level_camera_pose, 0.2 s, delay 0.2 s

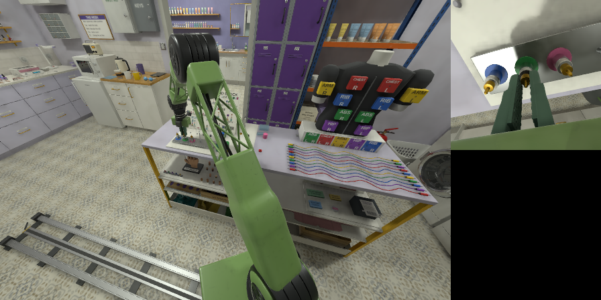R -281 586 855, 0 100 0, 96 0 -27, 13. Base. Head -16 40. Camera 1495, 0 64 77, 100 0 0
R430646464500600500596500473013 B500500500 E500500

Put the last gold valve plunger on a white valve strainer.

R430648464500600500596500474028
